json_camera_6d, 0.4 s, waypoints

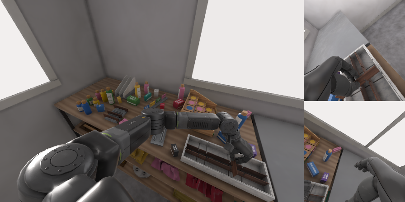R 506 16 295, 1 80 60, 67 -45 59, 96, tips 15 -12 123, 21 106 124, 4 106 125, -13 107 122, -28 104 102. L 396 280 540, 1 80 60, -89 -26 37, 0, tips 14 -40 124, 23 -54 125, 6 -53 125, -10 -43 56, -22 -42 51. Base. Head 42 36. Camera 642, -1 -80 -60
{"right": {"position": [0.506, 0.016, 0.295], "rotation": [-0.744, -0.395, 0.539, 0.668, -0.452, 0.591], "gripper": 0.096, "thumb": [0.015, -0.012, 0.123], "index": [0.021, 0.106, 0.124], "middle": [0.004, 0.106, 0.125], "ring": [-0.013, 0.107, 0.122], "little": [-0.028, 0.104, 0.102]}, "left": {"position": [0.396, 0.280, 0.540], "rotation": [-0.448, 0.540, -0.713, -0.894, -0.259, 0.366], "gripper": 0.000, "thumb": [0.014, -0.040, 0.124], "index": [0.023, -0.054, 0.125], "middle": [0.006, -0.053, 0.125], "ring": [-0.010, -0.043, 0.056], "little": [-0.022, -0.042, 0.051]}, "base": [0.000, 0.000, 0.000], "head": [0.732, 0.630]}

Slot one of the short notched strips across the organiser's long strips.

{"right": {"position": [0.506, 0.016, 0.295], "rotation": [-0.744, -0.394, 0.540, 0.668, -0.452, 0.591], "gripper": 0.096, "thumb": [0.015, -0.012, 0.123], "index": [0.021, 0.106, 0.124], "middle": [0.004, 0.106, 0.125], "ring": [-0.013, 0.107, 0.122], "little": [-0.028, 0.104, 0.102]}, "left": {"position": [0.394, 0.279, 0.541], "rotation": [-0.447, 0.540, -0.713, -0.894, -0.258, 0.365], "gripper": 0.000, "thumb": [0.017, -0.060, 0.116], "index": [0.021, -0.044, 0.121], "middle": [0.005, -0.044, 0.120], "ring": [-0.010, -0.042, 0.056], "little": [-0.021, -0.042, 0.051]}, "base": [0.000, 0.000, 0.000], "head": [0.732, 0.630]}
